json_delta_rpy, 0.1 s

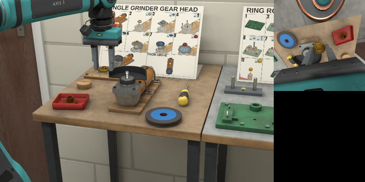R 348 -185 157, 0 1 -100, 21 98 1, 39. Camera -780 -347 532, 92 5 -38, 4 -100 -3

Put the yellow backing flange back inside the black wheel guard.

{"arm": {"position": {"x": 5.7, "y": -16.9, "z": 1.1}, "rotation": {"roll": 0.2, "pitch": 0.0, "yaw": -0.6}, "grip": 0.00}}
